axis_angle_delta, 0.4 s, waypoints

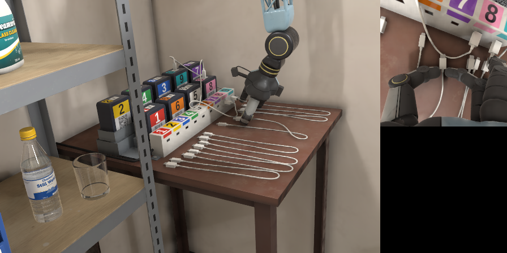R 591 -333 8, 45 -6 -89, 13 -98 14, 8, tips 0 -18 158, 30 107 170, 0 13 161, -30 110 168. Base. Camera 191 823 484, 43 -82 -37, -90 -43 -9

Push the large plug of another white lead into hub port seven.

position: -1.1 0.3 0.8; rotation: 0.05 0.01 -1.00 11.9; gripper: 0.0; thumb: 0.0 1.3 -0.7; index: 0.0 -0.7 0.4; middle: 0.0 -2.1 -1.3; ring: 0.0 -0.9 0.6
base: 0.0 0.0 0.0
